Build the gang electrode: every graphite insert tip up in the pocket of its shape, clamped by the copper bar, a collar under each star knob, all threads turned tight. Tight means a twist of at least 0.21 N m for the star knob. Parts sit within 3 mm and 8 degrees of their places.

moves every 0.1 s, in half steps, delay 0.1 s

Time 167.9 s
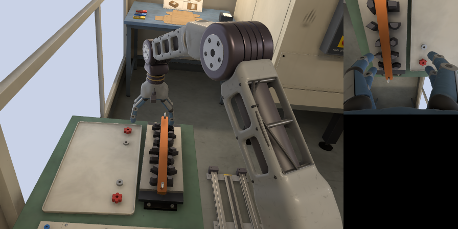C534 R496642453500600498400500498117t518434646i518567647m482567647r482433647e535546376

R460496393492490499500t500506500i500489500m500490500r500511500
R459498390492490499500t500504500i500489500m500489500r500511500
R459498390492492499500t500505500i500488500m500489500r500511500
R460498393491492501500t500506500i500488498m500489499r500511499
R462500393491492501500t500507500i500488493m500489494r500511494
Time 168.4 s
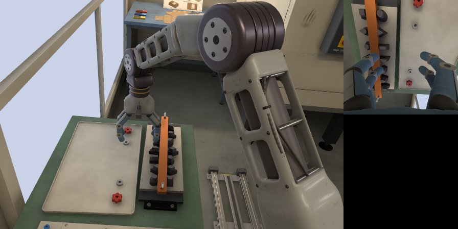C534 R485641423501600492401500489087t518446647i518549647m482550647r482450647e532535361

R464510399494492500500t500508500i500489489m500488490r500511490
R464524408494492500500t500509498i500490486m500489487r500511487
R474544427494494500500t500509495i500490490m500490489r500510489
R482558449496496500500t500509491i500490494m500490493r500510493
R489568469t500509488i500496498m500491497r500509497
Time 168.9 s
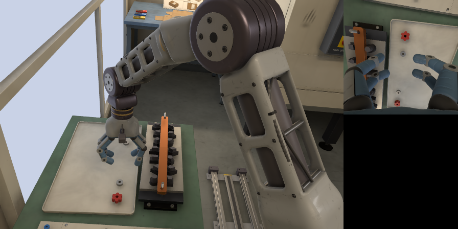C534 R476648400502599487402500483056t518459643i518531631m482531632r482469633e527530351

R493570484498498499500t500509489i500497500m500497499r500502499
R498568495t500509493i500497500m500497500r500503500
R501562498t500508497m500498500r500502500
R503546499t500507499
R500530500t500499502i500493497m500492497r500508497
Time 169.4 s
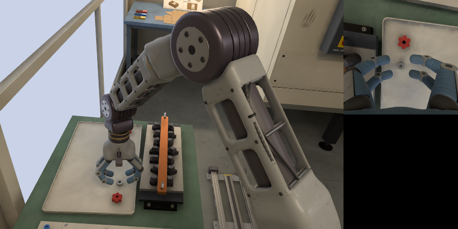C534 R475665397503599486402500481036t518473631i518525631m482525631r482475631e521537356

R500516500t500502500i500499500m500499500r500501500
R499508502m500501500
Rr500497501
hold
hold
hold
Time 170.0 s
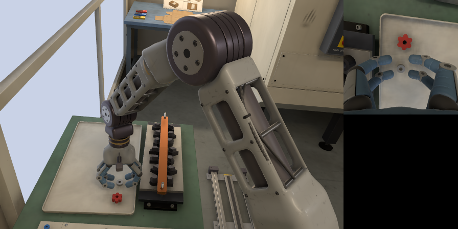C534 R475668397502599486402500481031t518476631i518524630m482524630r482476631e519539358

hold
R499500497
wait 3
R501504498500498500500
R502512496500496500500
R502520496500496500500
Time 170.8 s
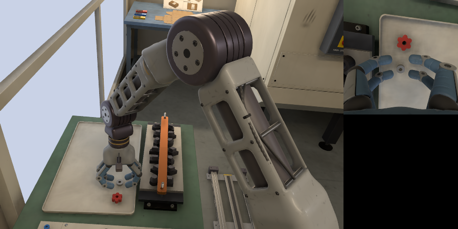C534 R475668396503599486402500481031t518476631i518524630m482524630r482476631e519539357

R501524498500496500500
R501522498
R500514500
R500506500
Rt500503500i500498500m500499500r500501500
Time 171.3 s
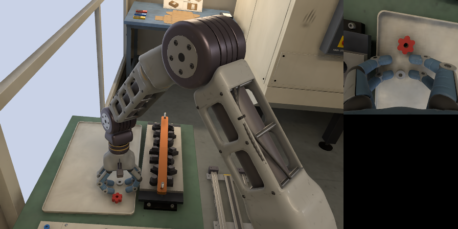C534 R475673396503599487402500478031t518476631i518524630m482524630r482476630e518541359

Rt500506500i500495500m500496501r500504501
hold
Ri500495500m500496501r500504501
Rt500502500i500495500m500496501r500504501
Rt500502500m500495500r500505500
